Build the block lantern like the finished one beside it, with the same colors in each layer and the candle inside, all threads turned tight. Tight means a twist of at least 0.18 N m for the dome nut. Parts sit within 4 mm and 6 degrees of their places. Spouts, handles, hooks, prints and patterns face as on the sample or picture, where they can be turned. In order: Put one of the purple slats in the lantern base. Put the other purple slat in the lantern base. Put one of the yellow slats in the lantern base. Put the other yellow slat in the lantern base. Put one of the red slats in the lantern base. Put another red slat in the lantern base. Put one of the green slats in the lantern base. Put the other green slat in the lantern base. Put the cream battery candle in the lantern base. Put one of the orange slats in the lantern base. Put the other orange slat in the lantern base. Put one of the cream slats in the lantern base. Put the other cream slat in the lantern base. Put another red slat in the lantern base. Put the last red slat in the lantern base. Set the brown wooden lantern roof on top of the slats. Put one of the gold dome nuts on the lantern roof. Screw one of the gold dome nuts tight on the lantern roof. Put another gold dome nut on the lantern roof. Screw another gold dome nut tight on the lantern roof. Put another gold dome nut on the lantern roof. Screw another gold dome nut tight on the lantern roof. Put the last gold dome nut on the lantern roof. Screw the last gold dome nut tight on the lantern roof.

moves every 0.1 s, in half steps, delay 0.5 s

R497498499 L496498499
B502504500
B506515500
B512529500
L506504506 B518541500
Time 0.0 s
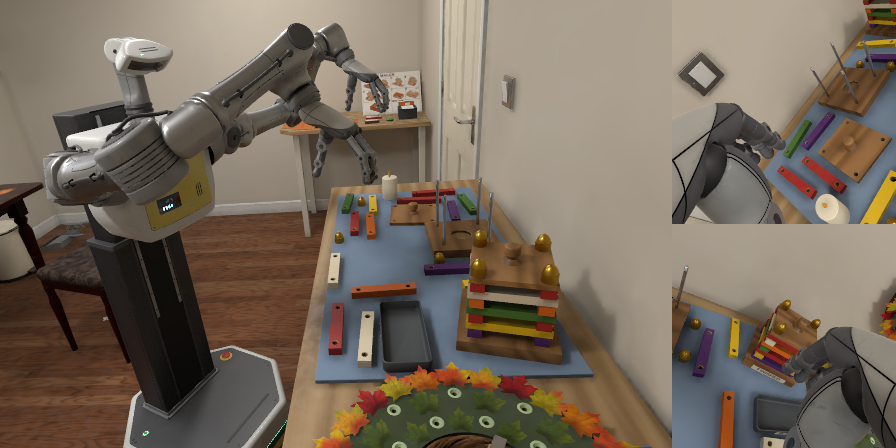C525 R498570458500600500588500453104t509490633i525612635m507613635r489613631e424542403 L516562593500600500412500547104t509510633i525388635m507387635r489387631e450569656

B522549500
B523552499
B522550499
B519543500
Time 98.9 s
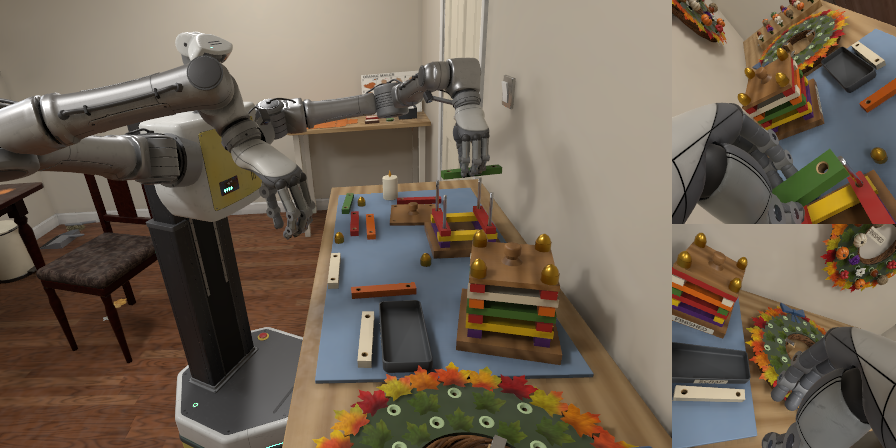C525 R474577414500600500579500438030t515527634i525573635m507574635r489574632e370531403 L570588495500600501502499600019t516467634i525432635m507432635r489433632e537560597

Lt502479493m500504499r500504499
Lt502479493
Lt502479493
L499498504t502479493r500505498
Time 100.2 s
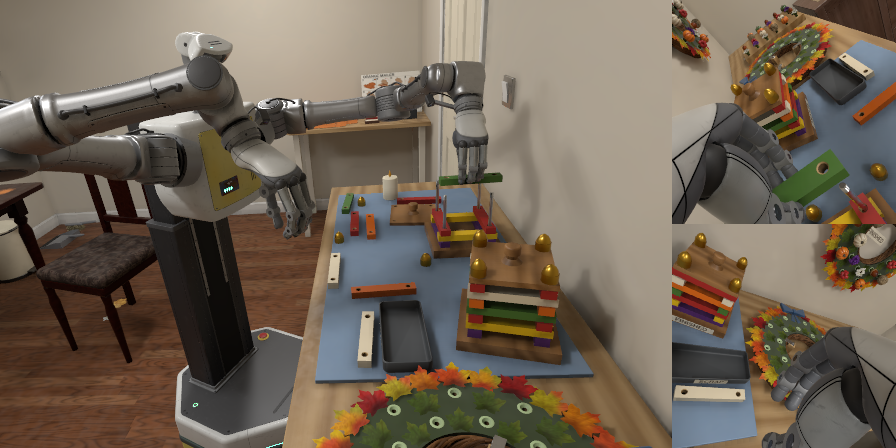C525 R474577414500600500579500438030t515527634i525573635m507574635r489574632e370531403 L568588490500600500506500600019t516467634i525432635m507432635r489433631e537561592

L497524503500502500500t502479493
L499520503t502479493e499504498
L499520503t502479493e501508497
L499524503t502479493e500514500
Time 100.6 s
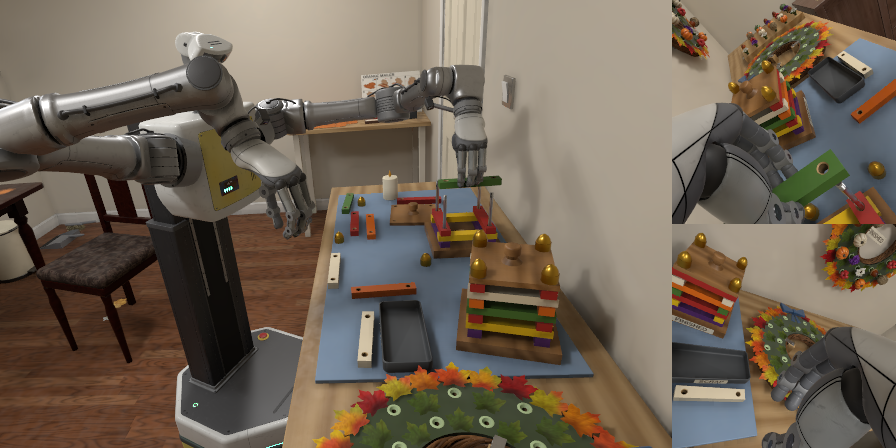C525 R474577414500600500579500438030t515527634i525573635m507574635r489574632e370531403 L568591490500600500506500600019t516467634i525432635m507432635r489432631e537562593

L499542503t502479493i498511497
L499560503t502479493
L497570503t502479493
L499562503499500498500t502479493i499512496m499505498
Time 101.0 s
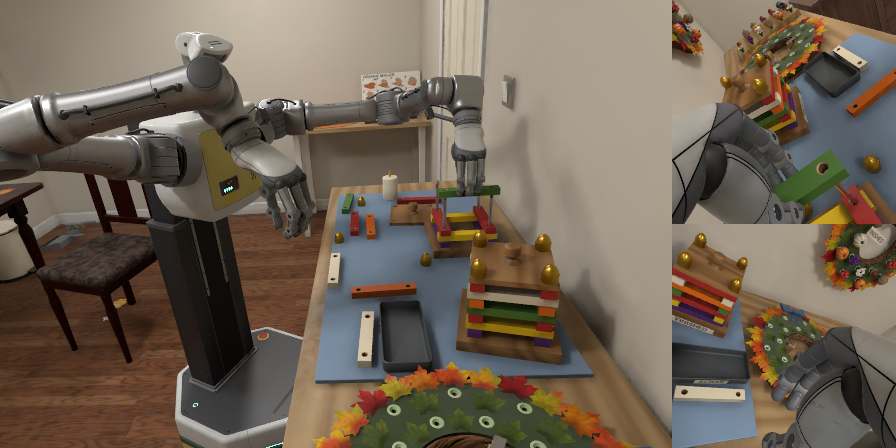C525 R474577414500600500579500438030t515527634i525573635m507574635r489574632e370531403 L567597491500600500507500600019t516467634i525432635m507432635r489432631e537565594

L499548503t502479493
L499530503t502479493m500505498
L499516503t501489497i499506498m500502499r500502499
Lt500499500i499500500m501500500r500501500
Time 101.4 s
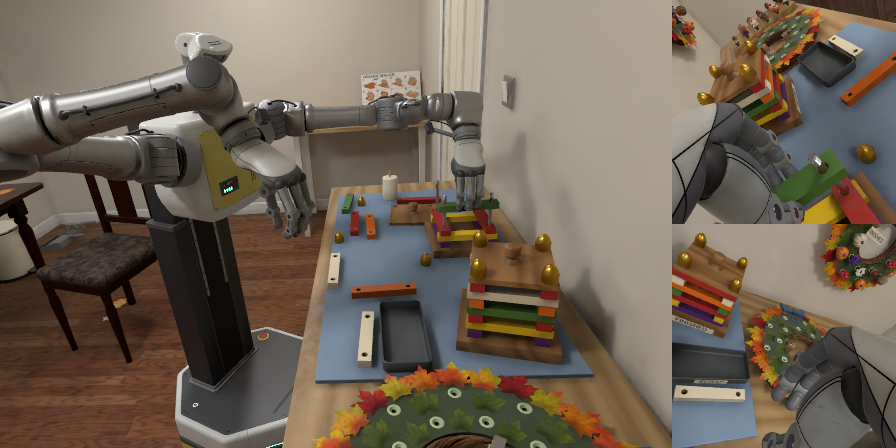C525 R474577414500600500579500438030t515527634i525573635m507574635r489574632e370531403 L567607491500600500507500600019t516467634i525432636m507432635r489432631e537569595

Lt500501500i500499500m500499500r500499500
Li500499500
Lt500500499i500499500m500499500r500499500
Lt500501500i500499500m500499500r500498500
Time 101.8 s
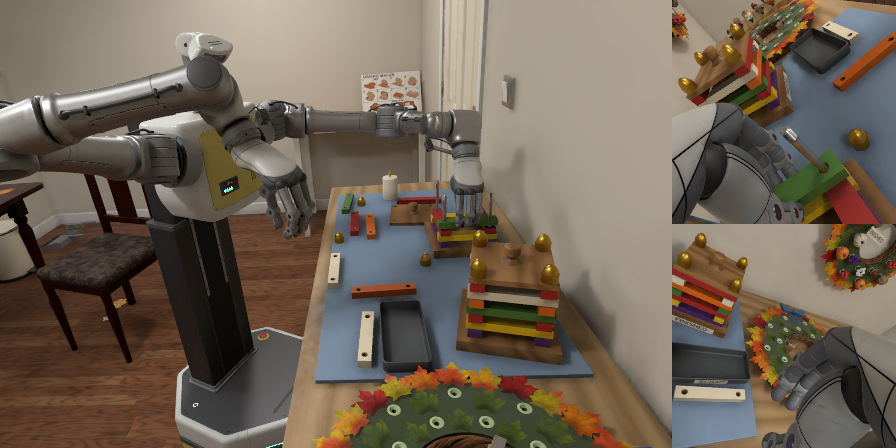C525 R474577414500600500579500438030t515527634i525573635m507574635r489574632e370531403 L567617491500600500507500600020t516467634i525432636m506432635r489432631e537576595

Lt499504500i500496500m500496500r500496500
hold
Lt500502500r500497500
hold
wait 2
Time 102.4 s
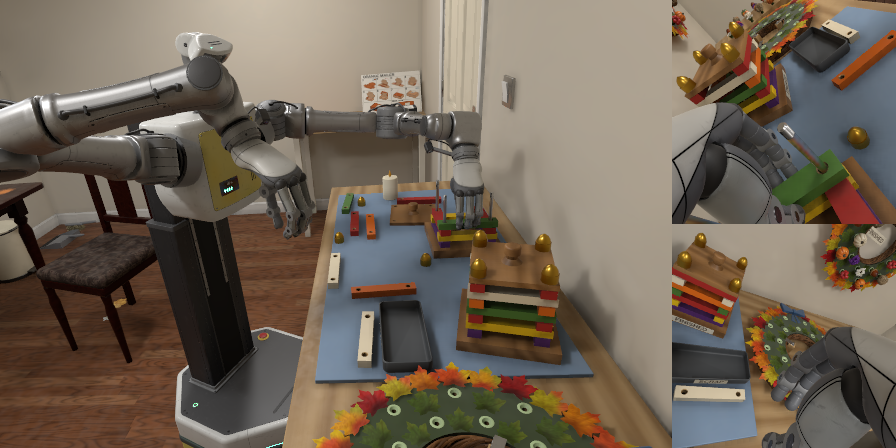C525 R474577414500600500579500438030t515527634i525573635m507574635r489574632e370531403 L568617491500600500507500600025t515470634i525429636m507429635r489430631e537576596

L499484503
L499464503t500501500i500499500m500499500r500498500
L497440503
L497420503m500499500r500499500
L495402508e504444492
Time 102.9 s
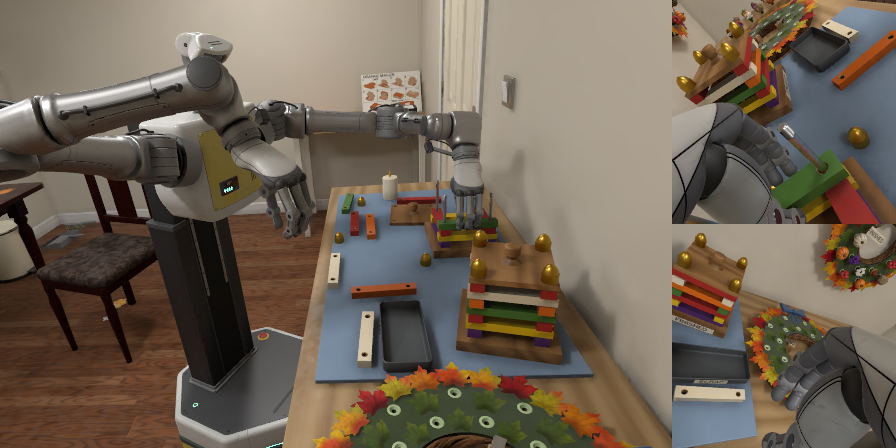C525 R474577414500600500579500438030t515527634i525573635m507574635r489574632e370531403 L568617491500600500507500600031t515473634i525426636m507426635r489426631e537576596

L489396517500504500500
L472414540500516500500
L454436566500526500500
L443462584501532502500
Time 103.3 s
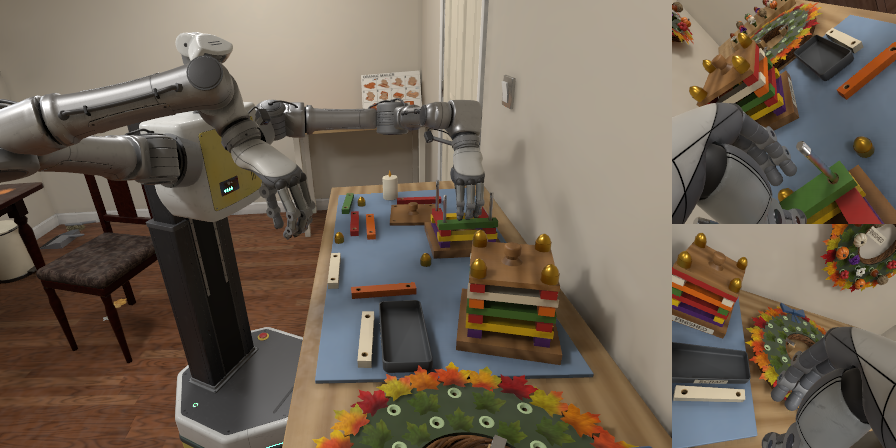C525 R474577414500600500579500438030t515527634i525573635m507574635r489574632e370531403 L567608491500600500507500600032t515473634i525425636m507425635r489424631e537573595

L437482591501536502500
L437498589501538502500
L438506586501538502500e488506566
L441512583501538504500e487504558
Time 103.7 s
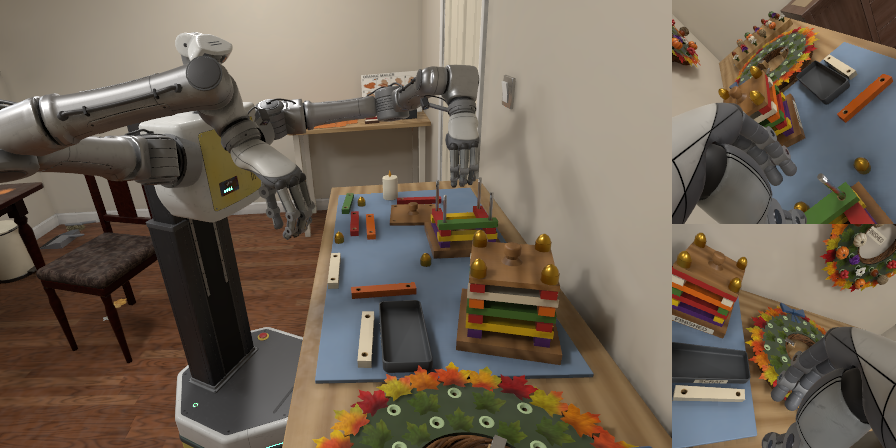C525 R474577414500600500579500438030t515527634i525573635m507574635r489574632e370531403 L562588498501600500517500598032t515473634i525425636m507425635r489424631e537561601

L444514580503540503500
L445518577503540501500
L446520575501540502500
L446524575501540504500
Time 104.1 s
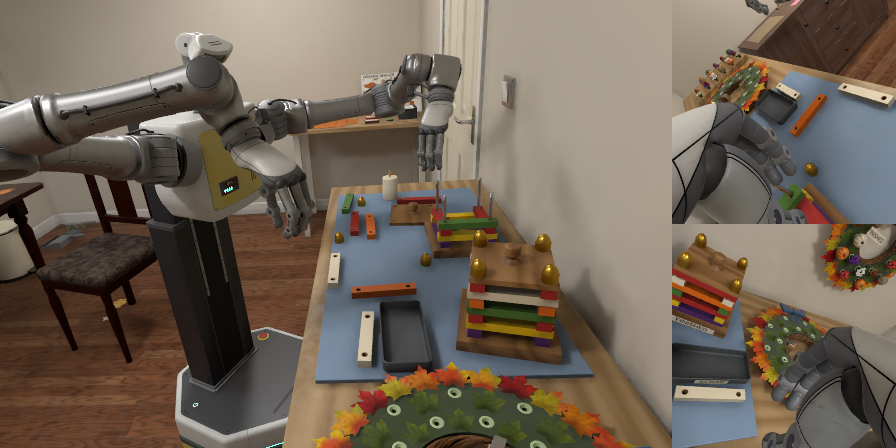C525 R474576414500600500579500438030t515527634i525573635m507574635r489574632e370530403 L549586517501600499543500590032t515473634i525425636m507425635r489424631e535561617

L448524574501538502500
L447526572503538501500
L447528572503538501500e482504538
L447532572501540502500e479504542
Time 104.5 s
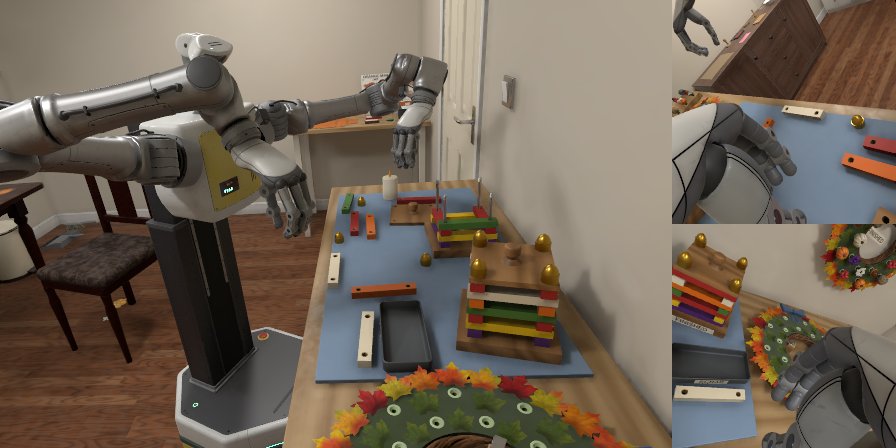C525 R474577414500600500579500438030t515527634i525573635m507574635r489574632e370531403 L539589531501600500564499577032t515473634i525425636m507425635r489424631e532562626

L447534572501540502500
L447536572503538501500
L448540574503538501500
L446544575501538502500
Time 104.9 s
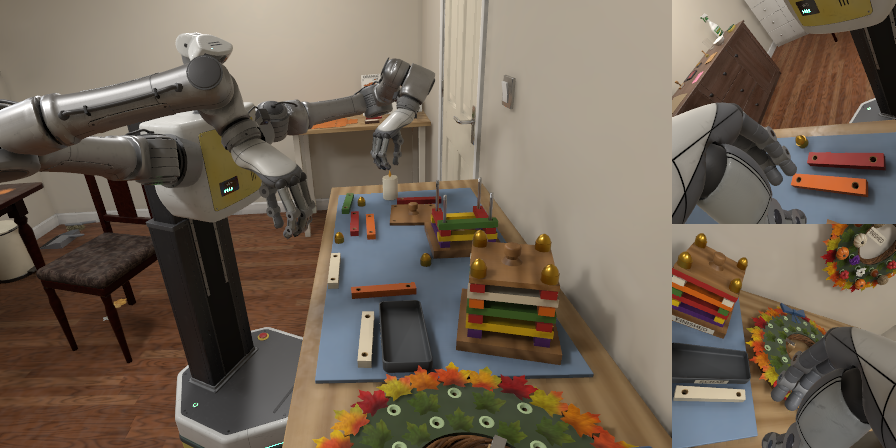C525 R474577414500600500579500438030t515527634i525573635m507574635r489574632e370531403 L528594547501600500583499555032t515473634i525425636m507425635r489424631e528565637

L444548575501538502500
L443554576503538501500
L444560575503536501500
L452564566503530501500e470502534
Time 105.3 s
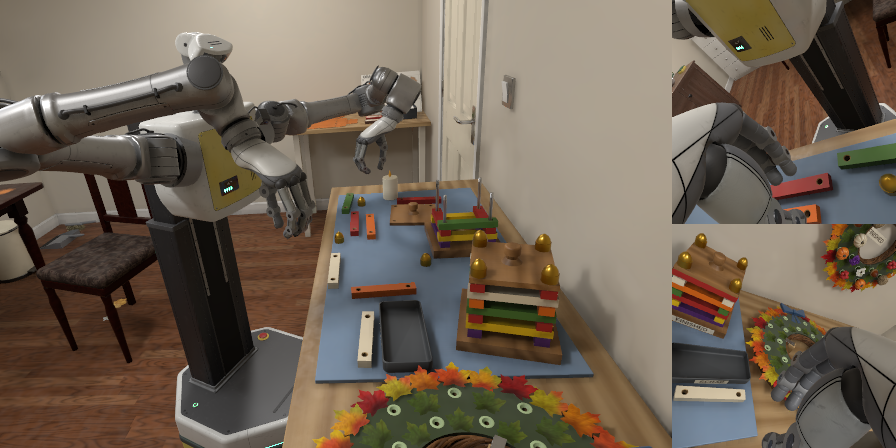C525 R474577415500600500579500438030t515527634i525573635m507574635r489574632e370531403 L517601562501600499595499530032t515473634i525425636m507425635r489424631e522565647

L462562552501524502500e477506525
L476552532501516502500e490512512
L488538515
L495518504
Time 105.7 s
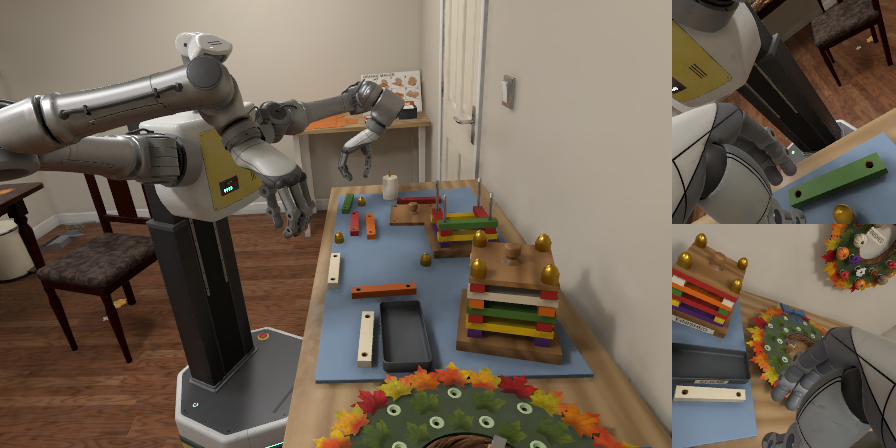C525 R474576415500600500579500438030t515527634i525573635m507574635r489574632e370531403 L505612578501600499600499502032t515473634i525425636m507425635r489424631e515565657

L496504501
hold
hold
L498498501500502500500
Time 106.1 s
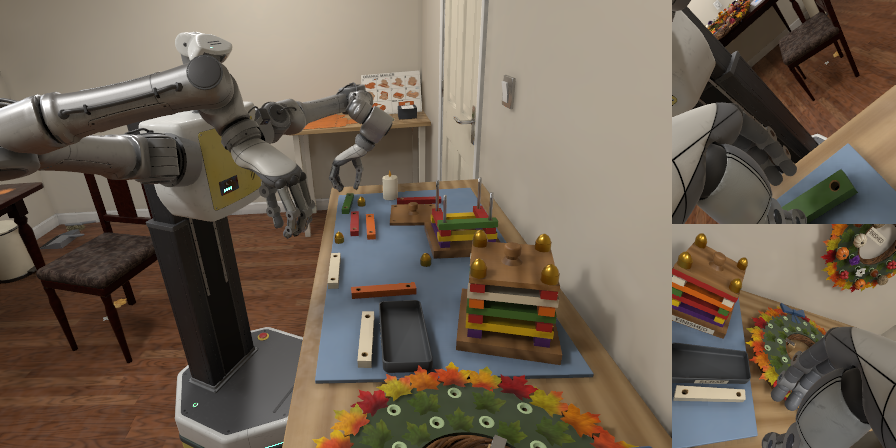C525 R474577415500600500579500438030t515527634i525573635m507574635r489574632e370531403 L499625587500600500599500487032t515473634i525425636m507425635r489424631e508567664

hold
L498506501
L496516499500502500500
L496524499
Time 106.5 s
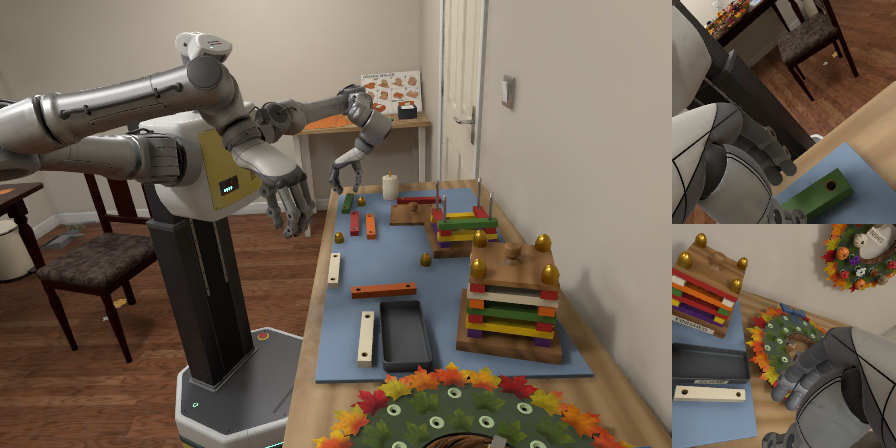C525 R474577415500600500579500438030t515527634i525573635m507574635r489574632e370531403 L498626587500600500599500487032t515473634i525425636m507425635r489424631e508567664

L498528501500502500500
L498528501t501496500i500505500m500503500r500503500
L498524501499502498500t501495500i500506500m500505500r500505500
L498518501t501495500i500506500m500505500r500505500
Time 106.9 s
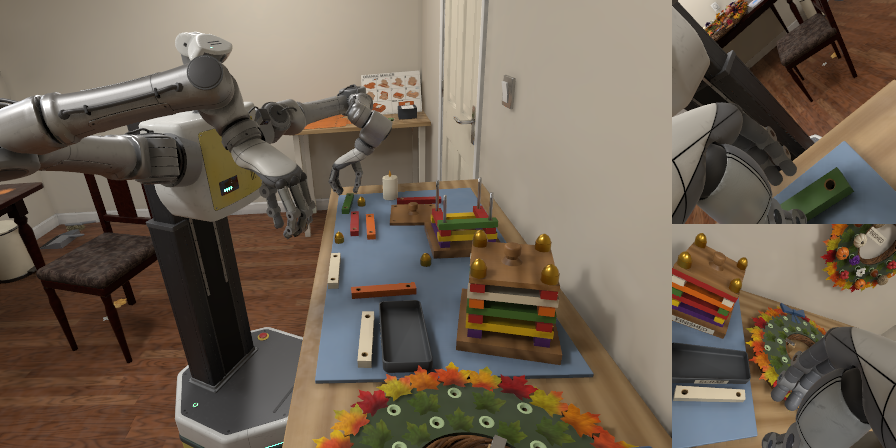C525 R474577414500600500579500438030t515527634i525573635m507574635r489574632e370531403 L498627587500600500599500486032t515473634i525425636m507425635r489424631e509568664

Lt501496500i500506500m500505500r500505500
Lt500501500i500502500m500505500r500505500
Lt500499500i499503499m500501500r500505500
Lt501491498i499506498m500501499r500506500
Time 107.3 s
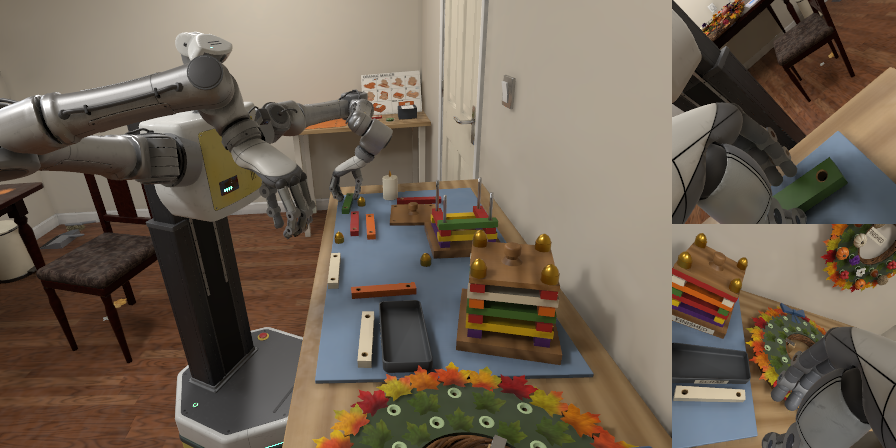C525 R474577415500600500579500438030t515527634i525573635m507574635r489574632e370531403 L498633587500600500599500484028t515471634i525428636m507427635r489426631e509572663

Lt502481495i499509497m500502498r500502499
Lt503476492i498512496m500505498r500504499
Lt502478493
Lt502478493i498513496m500506498
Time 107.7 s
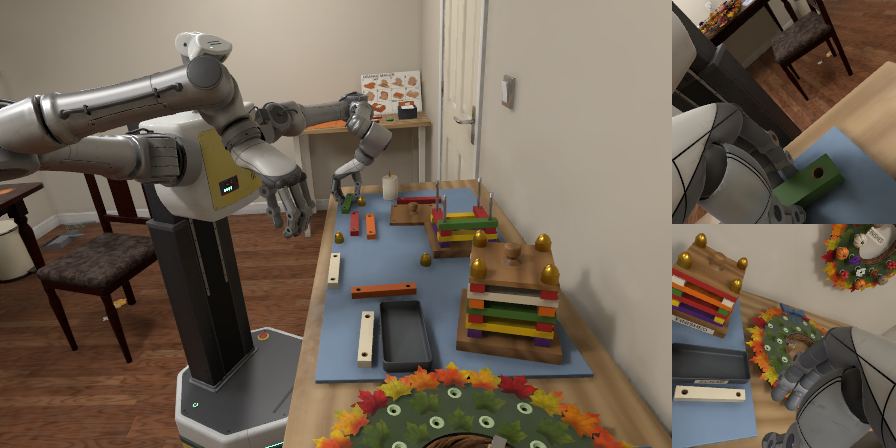C525 R474577414500600500579500438030t515527634i525573635m507574635r489574632e370531403 L498635587500600500599500484022t515471635i525432636m507432636r489433632e509574663

Lt502478493r500505498
Lt502478493
L497500499t502478493m499505498
Lt502478493r500503499
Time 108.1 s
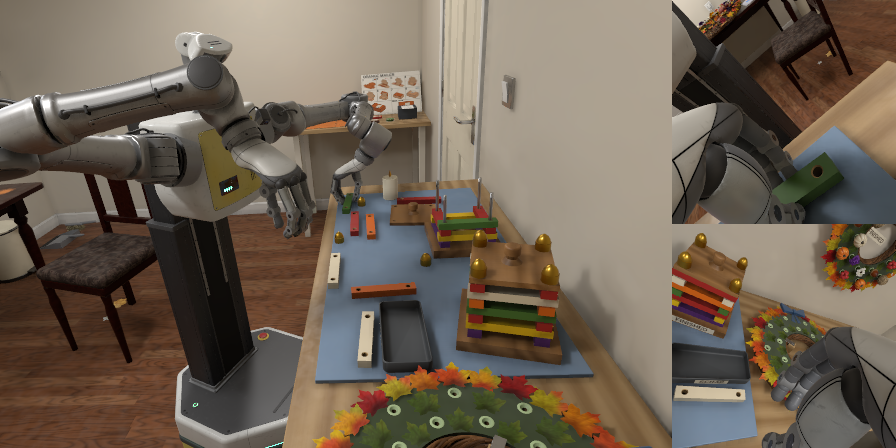C525 R474577414500600500579500438030t515527634i525573635m507574635r489574632e370531403 L498635587500600500599500484019t516468634i524433636m507433635r488434632e509574663

L498498501t502478493i499513496
L498496501t502478493
L498484501t502478493
L500466500500498500500t502478493
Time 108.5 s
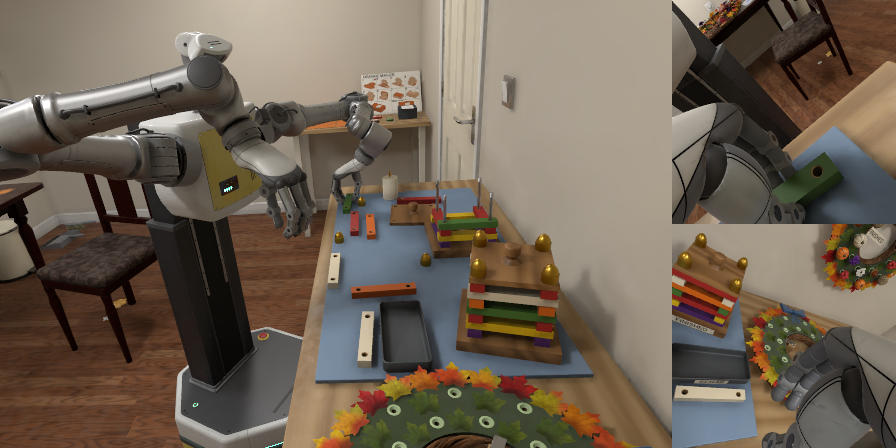C525 R474577415500600500579500438030t515527634i525573635m507574635r489574632e370531403 L498635587500600500599500484019t515468634i524433636m507433635r488434631e509574663

L506442494500490500500t501478493
L514424486500482500500t501478493
L527418473500472500500t501478493
L539420460500464500500t501478493
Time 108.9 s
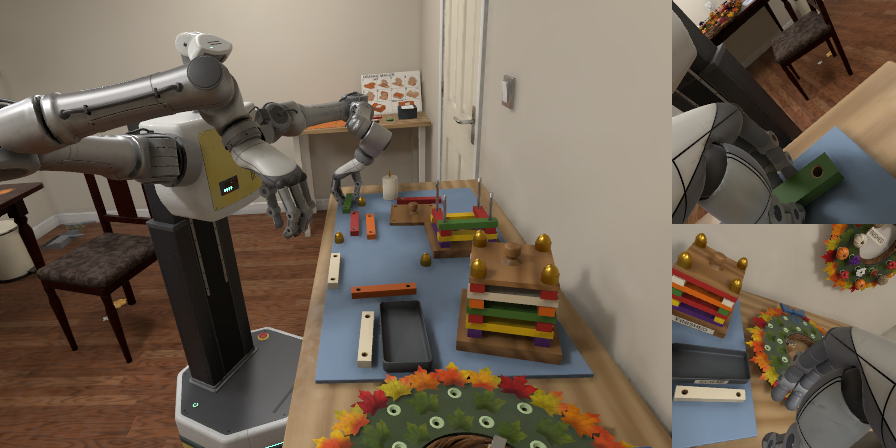C525 R474577415500600500579500438030t515527634i525573635m507574635r489574632e370531403 L498634587500600500599500484019t515468634i525433636m506433635r488434632e509574663

L546432451501462502500t501478493
L550444450501462502500t501478493r501504498
L550456450498460501500t501478493
L548462451497460499500t501478493
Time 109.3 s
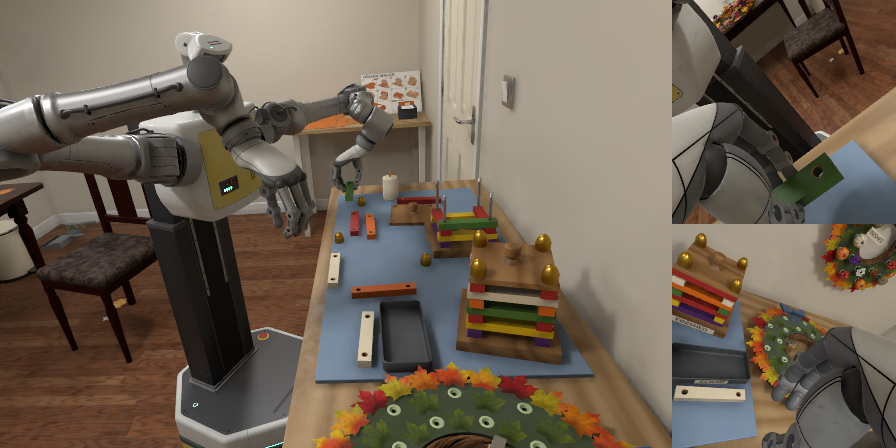C525 R474576415500600500579500438030t515527634i525573635m507574635r489574632e370531403 L501619584501600500600499497019t515468634i525433636m506433635r488434632e510565663

L548466451499460498500t501478493r500503499
L550468450500462500500t501478493
L550472450500462500500t501478493e521496471
L550476450499460498500t501478493
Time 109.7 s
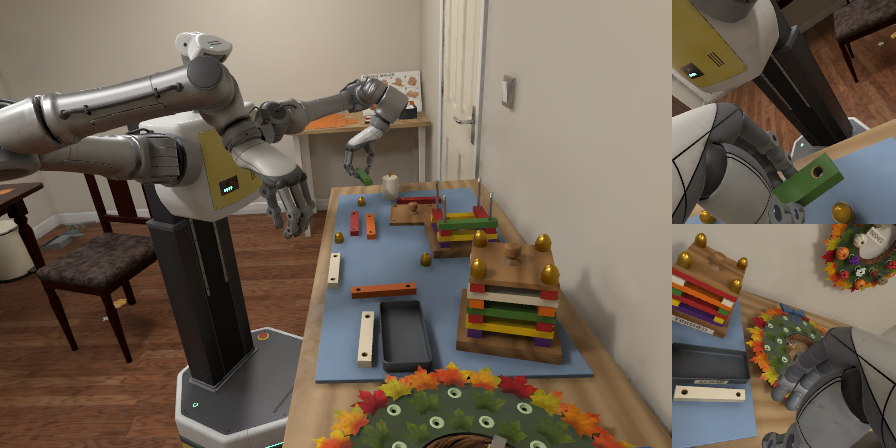C525 R474577414500600500579500438030t515527634i525573635m507574635r489574632e370531403 L512606573500600500597500525019t515468634i525433636m506433635r489434631e514563657

L548478451499460498500t501478493m500504499
L548478451497462499500t501478493
L550480450497462499500t501478493
L551482447499460496500t501478493m500505498
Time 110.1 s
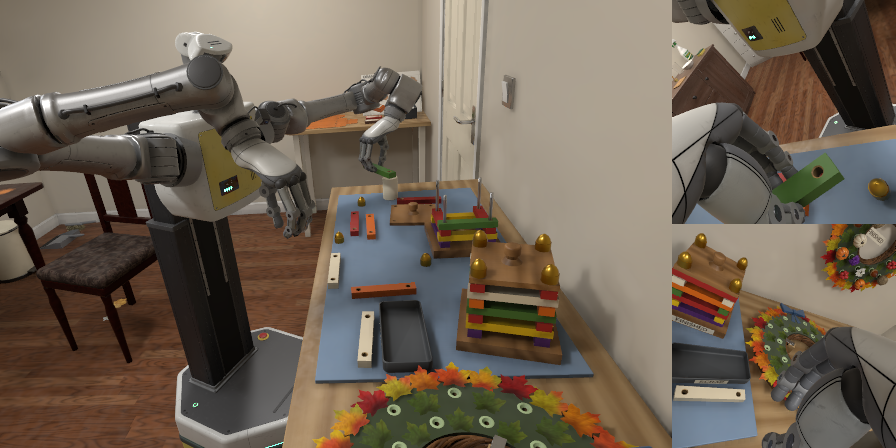C525 R474576415500600500579500438030t515527634i525573635m507574635r489574632e370531403 L522600563499600501588500548019t515468634i525433636m506433635r489434631e518564653

L551484447499460496500t501478493
L553484447499460498500t501478493
L557484445499460498500t501478493
L557486441499462498500t501478493
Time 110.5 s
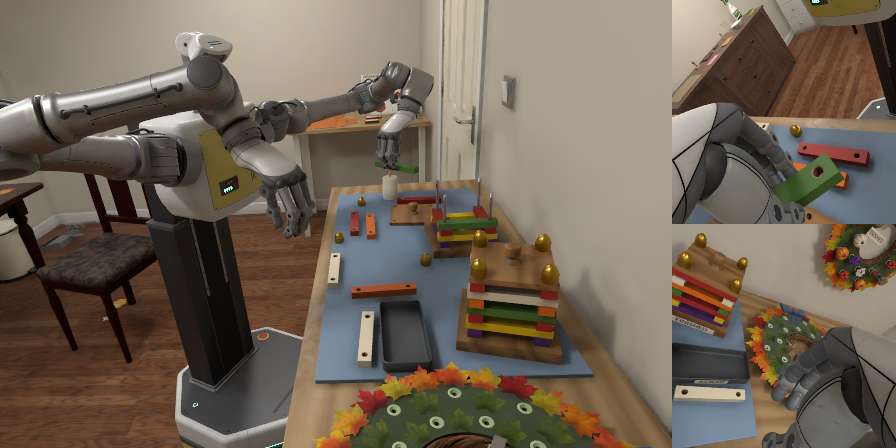C525 R474576415500600500579500438030t515527634i525573635m507574635r489574632e370531403 L534595551499600500567500574019t516468634i525433636m506433635r489434631e523563646

L560486438499462496500t500478493e521494452
L563486434499462496500t500478493
L564488436499464498500t500478493
L559490440499468498500t500478493
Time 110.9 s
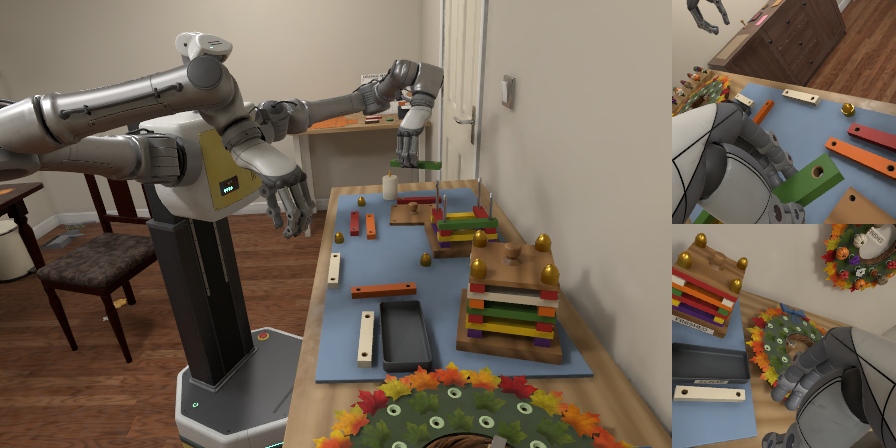C525 R474577414500600500579500438030t515527634i525573635m507574635r489574632e370531403 L544592541499600501546500589019t516468634i525433636m506433635r489434631e526563640

L545494454499480496500t500478493
L530496470499490496500t500478493
L514498486t500478493
Lt500478493
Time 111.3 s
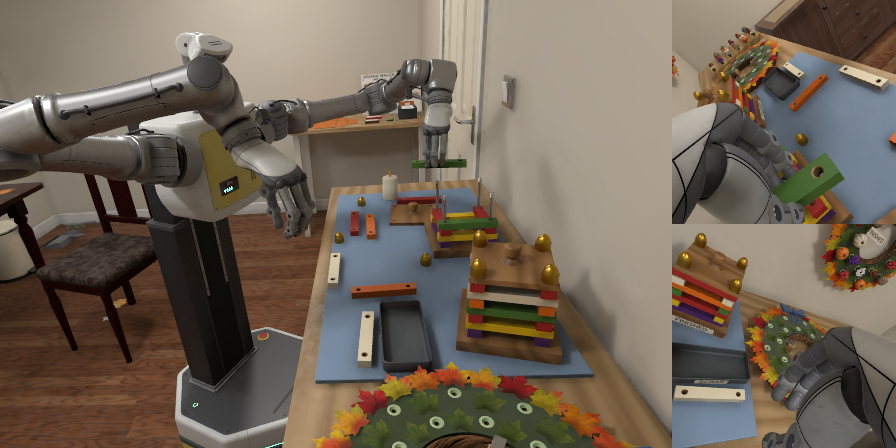C525 R474577414500600500579500438030t515527634i525573635m507574635r489574632e370531403 L558589527499600501520499598019t516468634i525433636m506433635r489434631e531562629

Lt500478493
Lt500478493i498512496
L498500501t500478493
L498512501t500478493
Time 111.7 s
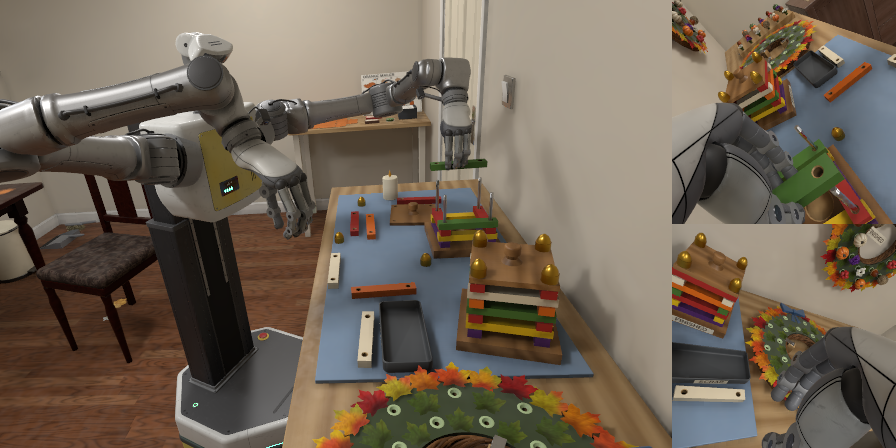C525 R474577414500600500579500438030t515527634i525573635m507574635r489574632e370531403 L567588518499600501506499600019t516468634i525433636m506433635r489434631e534562619

L499526503500502500500t500478493
L499530503t500478493
L499526503t500478493
L498522501t500478493
